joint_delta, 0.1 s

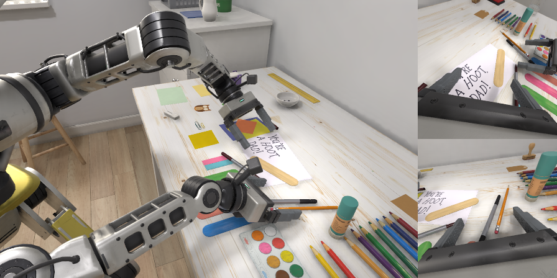R joints 67 -20 -76 45 -146 30 24, 574 285 20, 59 67 -45, 78 -62 9, 110. L joints 116 8 121 100 -68 -84 49, 479 460 55, 74 -28 -61, -36 -93 0, 110. Torso joints 223. Camera 607 -163 488, -34 74 -58, 91 41 -1

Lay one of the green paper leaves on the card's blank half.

R500497497494499501497500 L498570472484474468472501
